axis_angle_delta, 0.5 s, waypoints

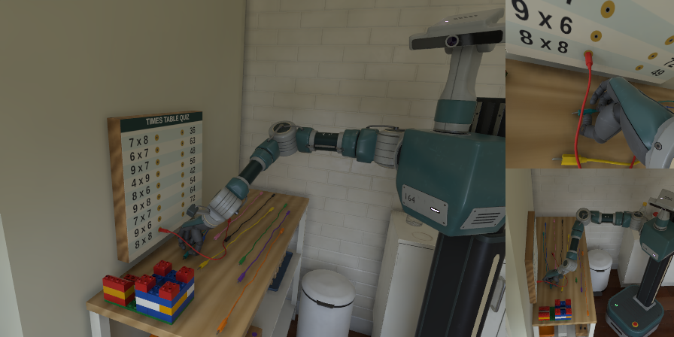R 646 -291 9, 20 13 -97, 55 -84 1, 11, tips 17 28 106, 18 65 107, 6 44 74, -10 40 66, -22 39 60. Base. Camera 667 543 511, -25 -93 -26, -97 24 5

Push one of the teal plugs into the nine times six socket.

position: 0.1 0.2 -1.5; rotation: 0.20 -0.57 -0.80 0.1; thumb: 0.0 -0.1 0.0; index: 0.0 0.0 0.0; middle: 0.0 0.0 0.0; ring: 0.0 0.0 0.0; little: 0.0 0.0 0.0
base: 0.0 0.0 0.0
